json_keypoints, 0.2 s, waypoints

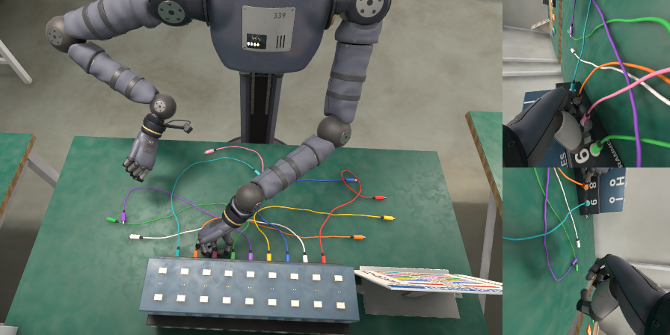R 331 -389 899, 12 -69 -72, 98 18 0, 9, tips 18 30 106, 18 64 108, 7 44 74, -10 40 66, -21 39 60. L 572 -129 837, 67 4 -74, 3 100 8, 6, tips 19 -32 107, 18 -61 107, 7 -45 62, -10 -43 56, -22 -42 51. Base. Camera 791 -37 1760, -49 1 -87, -2 100 2
{"right": {"points": [316.3, -306.2, 985.2, 316.5, -391.1, 899.1, 345.5, -385.9, 899.1], "thumb": [17.8, 29.7, 106.0], "index": [17.9, 64.5, 108.2], "middle": [6.5, 43.9, 73.8], "ring": [-10.0, 40.1, 65.7], "little": [-21.5, 38.9, 59.7]}, "left": {"points": [491.8, -133.8, 925.8, 572.3, -116.2, 837.7, 571.6, -142.0, 835.6], "thumb": [19.2, -32.4, 106.9], "index": [18.2, -61.4, 107.3], "middle": [6.6, -45.3, 62.3], "ring": [-10.4, -43.0, 55.9], "little": [-21.8, -42.2, 50.8]}, "base": [0.0, 0.0, 0.000]}

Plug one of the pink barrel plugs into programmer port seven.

{"right": {"points": [313.2, -302.4, 983.9, 312.8, -387.3, 897.9, 342.1, -382.3, 897.9], "thumb": [17.6, 30.5, 106.5], "index": [18.5, 63.6, 108.2], "middle": [6.5, 44.1, 73.4], "ring": [-10.0, 40.1, 65.8], "little": [-21.2, 39.0, 59.8]}, "left": {"points": [487.5, -132.9, 931.0, 568.1, -113.7, 843.0, 567.2, -142.7, 840.7], "thumb": [18.6, -29.9, 106.4], "index": [17.3, -64.0, 107.2], "middle": [6.6, -44.8, 65.3], "ring": [-10.5, -43.0, 57.3], "little": [-21.3, -42.2, 51.0]}, "base": [-0.2, 0.0, -0.001]}
